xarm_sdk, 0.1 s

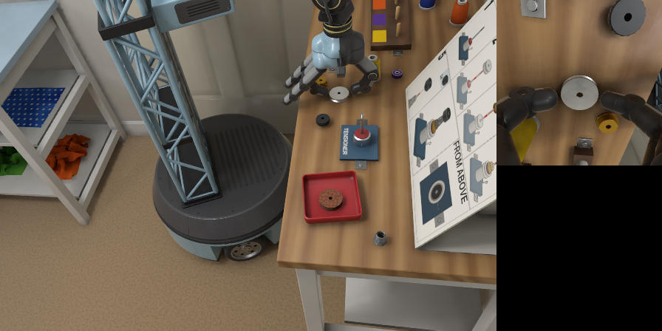R 348 -406 14, 0 0 -100, -94 33 0, 48, tips 0 -37 158, 30 124 158, 0 35 161, -30 122 159. Camera 74 -1185 767, 1 65 -76, 96 -22 -17
arm.set_servo_cartesian([348.2, -405.8, 13.8, -179.8, 0.0, -109.1])
arm.set_gripper_position(271)
arm.move_thumb(0.0, -37.0, 158.5)
arm.move_index(30.3, 123.5, 158.1)
arm.move_middle(0.0, 34.8, 161.1)
arm.move_ring(-30.3, 122.5, 159.0)

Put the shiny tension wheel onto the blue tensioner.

arm.set_servo_cartesian([347.9, -406.1, 8.6, -179.8, -0.1, -109.0])
arm.set_gripper_position(273)
arm.move_thumb(0.0, -36.9, 158.5)
arm.move_index(30.3, 125.8, 156.2)
arm.move_middle(0.0, 35.1, 161.2)
arm.move_ring(-30.3, 125.7, 155.9)
